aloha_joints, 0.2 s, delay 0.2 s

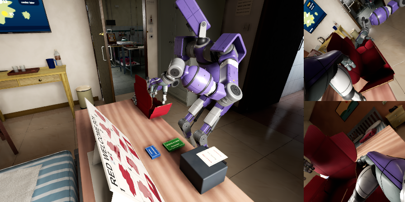R joints 34 20 -2 98 89 -51 12, 513 -89 808, 0 97 -23, 100 0 0, 96, tips 16 -24 117, 21 111 121, 4 110 124, -13 109 121. L joints 79 40 -28 100 83 -87 -43, 537 156 910, 15 -4 -99, -18 98 -7, 80, tips 15 1 125, 24 -94 125, 6 -94 125, -10 -40 66. Torso joints 349. Base. Camera 906 816 1254, -41 -81 -43, -89 46 -2
[1.371, 0.705, -0.485, 1.740, 1.446, -1.511, -0.759, 0.83, 0.015, 0.001, 0.125, 0.024, -0.094, 0.125, 0.006, -0.094, 0.125, -0.010, -0.040, 0.066, 0.596, 0.342, -0.037, 1.709, 1.551, -0.891, 0.215, 1.00, 0.016, -0.024, 0.117, 0.021, 0.111, 0.121, 0.004, 0.110, 0.124, -0.013, 0.109, 0.121, 0.349, 0.000, 0.000, 0.000]

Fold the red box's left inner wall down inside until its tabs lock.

[1.053, 0.914, -0.234, 1.786, 1.676, -1.411, -0.993, 0.83, 0.015, 0.000, 0.125, 0.024, -0.093, 0.126, 0.006, -0.094, 0.125, -0.010, -0.040, 0.066, 0.598, 0.342, -0.038, 1.705, 1.553, -0.894, 0.214, 1.00, 0.013, -0.017, 0.118, 0.021, 0.104, 0.124, 0.004, 0.104, 0.125, -0.012, 0.102, 0.123, 0.349, 0.000, 0.000, 0.000]
